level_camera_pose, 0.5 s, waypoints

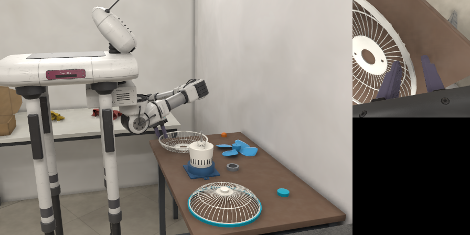R -82 669 1845, 34 92 -17, -83 38 41, 32. Base. Camera 710, 0 29 96, 100 1 0
R479667711534592483417538541032 B500500500

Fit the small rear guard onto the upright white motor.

R479667711535592483418539541000
